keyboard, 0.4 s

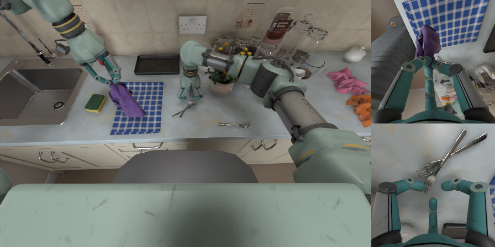R 22 537 464, 1 100 0, -89 1 45, 37, tips 0 -27 132, 23 13 133, -23 13 132. L -240 326 361, 21 98 0, -33 7 94, 2, tips 0 3 145, 11 -4 148, 0 -12 142. Base. Head 0 60. Camera 1485, 0 87 50, 100 0 0

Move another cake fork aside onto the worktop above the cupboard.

R> f5 w1 x1 L> z43
